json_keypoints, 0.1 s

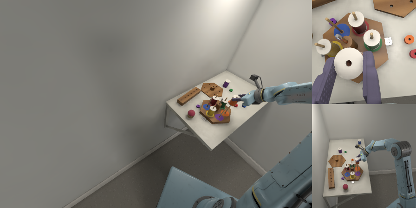R 635 0 172, 37 61 -70, 86 -51 1, 36. Base. Camera 10 218 655, 59 28 -76, 43 -90 0
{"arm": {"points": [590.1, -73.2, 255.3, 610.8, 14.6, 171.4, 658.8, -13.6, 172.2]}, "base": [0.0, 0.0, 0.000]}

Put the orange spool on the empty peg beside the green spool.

{"arm": {"points": [592.2, -73.9, 246.9, 615.8, 12.4, 163.6, 656.0, -10.8, 163.9]}}
